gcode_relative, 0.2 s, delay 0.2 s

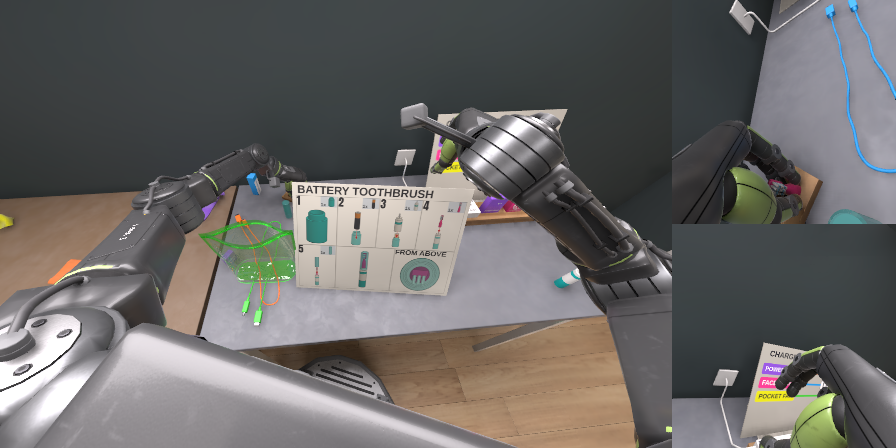R 510 -77 362, 48 13 -87, 87 -24 44, 48, tips 15 15 124, 24 78 125, 6 78 125, -10 41 66, -22 39 60. L 631 313 30, 1 0 -100, -70 71 -1, 6, tips 15 -32 125, 24 -54 126, 6 -53 126, -10 -40 66, -22 -39 60. Base. Camera 97 21 619, 59 17 -79, 27 -96 0

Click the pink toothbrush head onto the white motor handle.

T1 G91 G1 X0.0 Y0.0 Z0.0 A0.0 B0.0 C0.0 S47.7
T2 G91 G1 X0.1 Y-0.6 Z24.2 A0.2 B-0.8 C0.0 S0.0
T2 M100 (thumb) 1.0 -3.1 -1.2
T2 M100 (middle) -1.0 1.3 -1.2
T2 M100 (ring) 0.0 0.0 -1.0
T2 M100 (little) 1.0 0.0 0.0
